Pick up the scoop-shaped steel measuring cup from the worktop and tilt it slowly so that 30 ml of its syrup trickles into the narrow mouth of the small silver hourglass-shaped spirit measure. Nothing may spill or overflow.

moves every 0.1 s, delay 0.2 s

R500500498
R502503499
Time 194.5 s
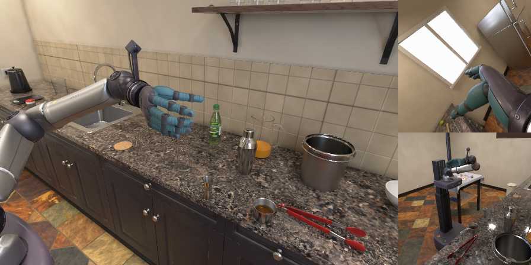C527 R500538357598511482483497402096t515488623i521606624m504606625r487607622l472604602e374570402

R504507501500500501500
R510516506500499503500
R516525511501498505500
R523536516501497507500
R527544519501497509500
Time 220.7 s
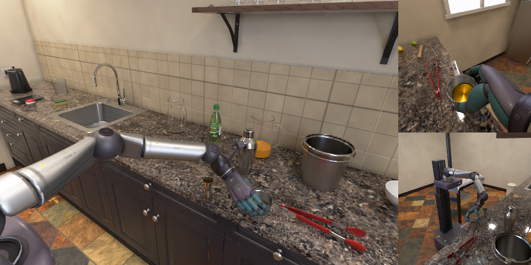C527 R558641400568572511516500401069t515506624i521590625m504590625r488584621l473586610e434586398

R504513499
R502511498
R500508499
R500505499
R499503499
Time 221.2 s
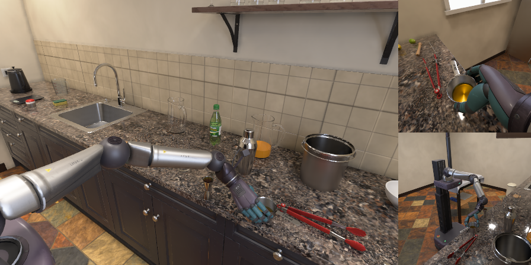C527 R561648400568572511516500401069t515506624i521590625m504590625r488584621l473586610e437590396

hold
R499500499
hold
hold
Rt502524498i499485500m500492499
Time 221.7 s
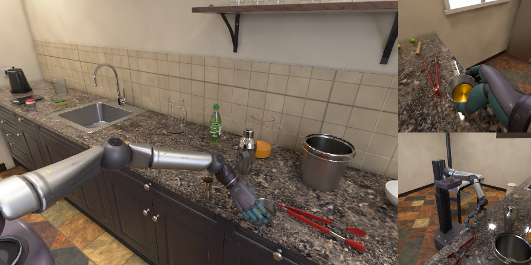C527 R561649400569572511516500401069t515506624i522590625m504590625r488584621l473586610e437591396

Rt501509500i500494500m500497500r500499500
Rt500499500i500501500m500501500r500501500l500501500
R500500499t499497500i500503500m500503500r500503500l500503500
Rt499496500i500505500m500505500r500506500l500505499
Rt500487500i500511500m500515500r500519500l500513494
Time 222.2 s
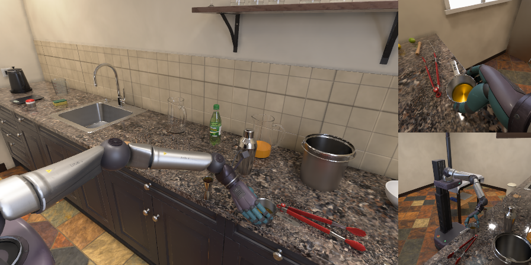C527 R561649400568572511516500401073t515503624i522592625m504591625r488584621l473587610e437591396

Rt500485498m500514500l500512495
Ri499507499l499511495
Rt500496499r500506500
hold
hold
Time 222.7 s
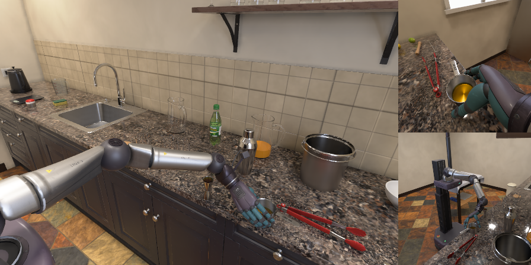C527 R561649400568572511516500401096t515488623i521604625m504606625r488603621l472603603e437591396

Rl500501499
hold
hold
hold
hold
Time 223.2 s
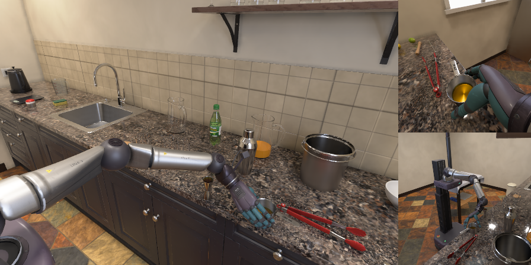C527 R561649400568572511516500401096t515487623i521605624m504607625r487607622l472601604e437591396

hold
R499495499
R499490498
R496479498
R491469497
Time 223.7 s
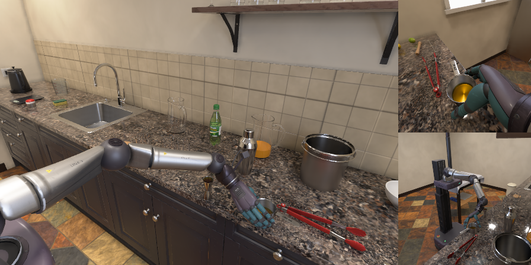C527 R561649400568572511516500401096t515487623i521605624m504607625r487607622l472601604e437590396

R483458497
R476452495e469471513
R470450494e465469513
R468452493
R470458494
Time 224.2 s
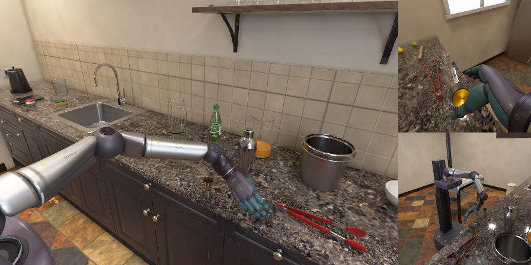C527 R555634399568572512516500401096t515487623i521605624m504607625r487607622l472601604e427579401

R476465494
R483475495
R490483497
R495491498
hold
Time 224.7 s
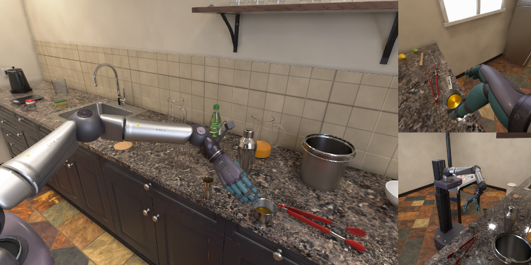C527 R544618397568572512516500401096t515487623i521605624m504607625r487607622l472601604e416569403

hold
hold
hold
hold
hold
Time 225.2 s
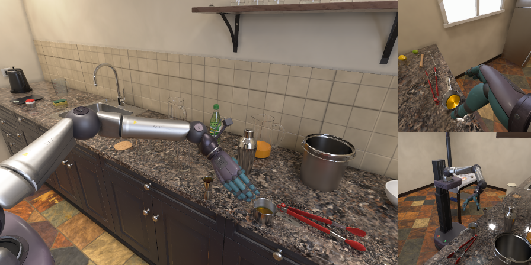C527 R544617397568572511516500401096t515487623i521605624m504607625r487607622l472601604e416568403

hold
hold
hold
hold
hold
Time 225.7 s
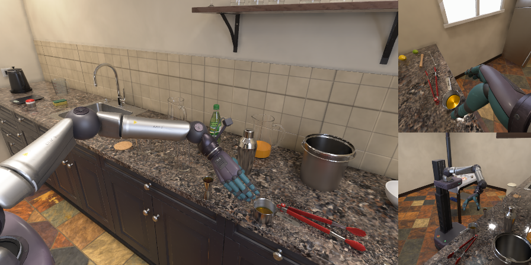C527 R544617397568572511516500401096t515487623i521605624m504607625r487607622l472602604e416568403

hold
hold
hold
hold
hold
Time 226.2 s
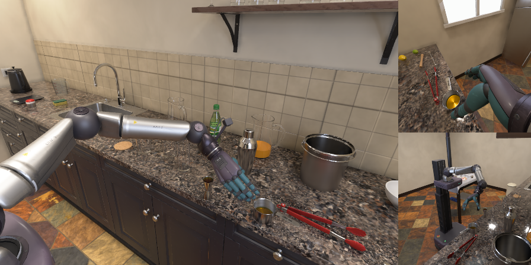C527 R544617397568572511516500401096t515487623i521605624m504607625r487607622l472602604e416568403

hold
hold
hold
hold
hold
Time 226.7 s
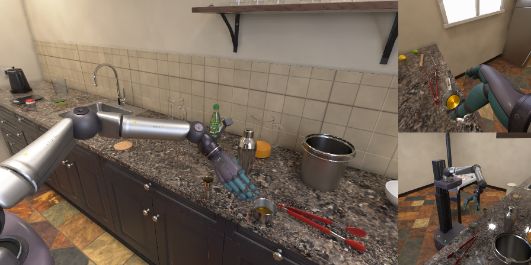C527 R544617397568572511516500401096t515487623i521605624m504607625r487607622l472602604e416568403

done
